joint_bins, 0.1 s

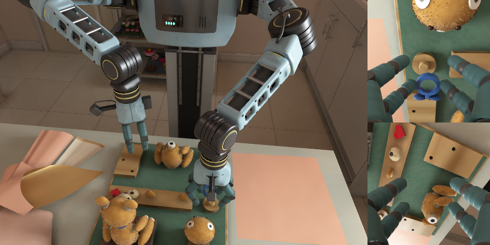R joints 111 27 -120 97 -73 66 39, 483 -93 157, 2 3 -100, -92 -39 -3, 53, tips 18 -35 131, 19 34 131, -19 34 131, -19 -35 131. L joints 94 13 -120 58 -70 67 -50, 583 112 76, 0 0 -100, 0 -100 0, 46, tips 19 31 131, 19 -31 131, -19 -24 131, -19 23 131. Torso joints 675. Base. Camera 991 93 676, -75 -9 -66, -11 99 0

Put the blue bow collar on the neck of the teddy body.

125 125 123 120 119 125 107 121 128 128 128 128 128 128 128 128 128 128 128 128 139 129 129 146 129 129 142 106 128 128 128 128 128 128 128 128 128 128 128 128 128 128 128 128
